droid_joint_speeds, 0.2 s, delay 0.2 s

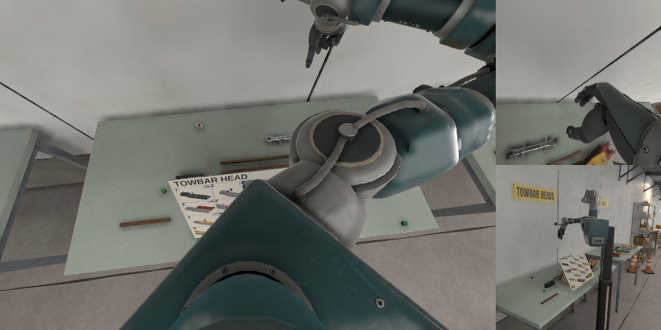R joints 76 121 -78 129 -122 84 -92, 262 -543 354, -2 0 -100, 24 -97 0, 51, tips 15 14 124, 23 80 126, 7 79 125, -10 40 66, -21 40 59. Torso joints 882. Base. Head -49 69. Camera 86 -49 727, 24 -27 -93, -76 -65 0

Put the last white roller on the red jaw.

[-0.14, -0.86, 0.17, -0.47, -0.08, 0.43, 0.39, 0.47, 0.000, 0.000, 0.000, 0.000, 0.000, 0.000, 0.000, 0.000, 0.000, 0.000, 0.000, 0.000, 0.000, 0.000, 0.000, -0.002, 0.000, 0.000, 0.00, 0.00, 0.00]
